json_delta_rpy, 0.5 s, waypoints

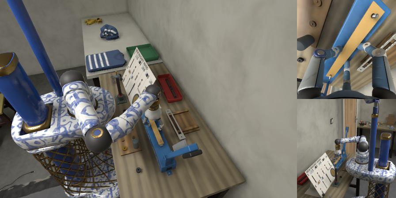R 412 -138 848, 1 2 -100, 100 1 1, 48, tips 0 -20 147, 32 21 149, -32 20 148. Base. Camera 219 -726 1642, 20 70 -69, 95 -30 -2

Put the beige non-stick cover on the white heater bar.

{"arm": {"position": {"x": -0.1, "y": -0.1, "z": -0.2}, "rotation": {"roll": 0.1, "pitch": 0.1, "yaw": 0.0}, "grip": 0.43, "thumb": {"thumb_x": 0.0, "thumb_y": -3.0, "thumb_z": -1.0}, "index": {"index_x": 7.0, "index_y": 4.0, "index_z": 1.0}, "middle": {"middle_x": -7.0, "middle_y": 4.0, "middle_z": 1.0}}}
